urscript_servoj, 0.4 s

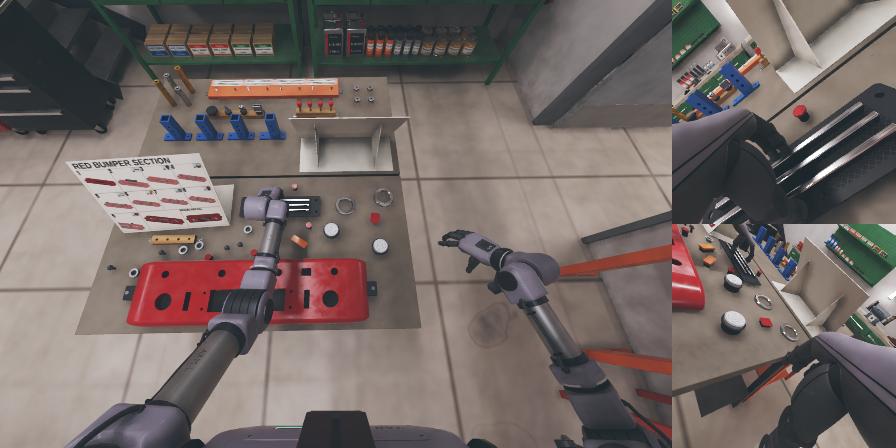R joints -20 49 114 59 -50 -22, 390 -391 142, 3 1 -100, 82 57 3, 96, tips 15 -12 123, 26 105 124, 5 106 125, -16 106 122, -40 102 103. L joints 27 -4 51 -7 -39 5, 628 231 31, 2 0 -100, -100 -1 -2, 53, tips 14 -11 125, 23 -79 126, 5 -79 125, -11 -40 66, -27 -38 59. Torso joints 668. Base. Head 0 69. Camera 216 0 875, 36 0 -93, 0 -100 0
servoj([-0.3471, 0.8524, 1.9950, 1.0212, -0.8749, -0.3859]) # right
rq_move(0) # right
set_thumb([0.015, -0.012, 0.123]) # right
set_index([0.026, 0.105, 0.124]) # right
set_middle([0.005, 0.106, 0.125]) # right
set_ring([-0.016, 0.106, 0.122]) # right
set_little([-0.040, 0.102, 0.103]) # right
servoj([0.4671, -0.0721, 0.8835, -0.1201, -0.6876, 0.0898]) # left
rq_move(114) # left
set_thumb([0.014, -0.011, 0.125]) # left
set_index([0.023, -0.079, 0.126]) # left
set_middle([0.005, -0.079, 0.125]) # left
set_ring([-0.011, -0.040, 0.066]) # left
set_little([-0.027, -0.038, 0.059]) # left
set_torso([0.668])
set_base([0.000, 0.000, 0.0000])
set_head([-0.0014, 1.2007])

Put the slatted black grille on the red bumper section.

servoj([-0.3480, 0.8545, 1.9959, 1.0218, -0.8739, -0.3845]) # right
servoj([0.4639, -0.0725, 0.8812, -0.1217, -0.6782, 0.0916]) # left
rq_move(165) # left
set_thumb([0.015, -0.021, 0.123]) # left
set_index([0.023, -0.073, 0.125]) # left
set_middle([0.005, -0.074, 0.124]) # left
set_ring([-0.011, -0.040, 0.064]) # left
set_little([-0.027, -0.038, 0.058]) # left
set_base([0.000, 0.000, -0.0001])
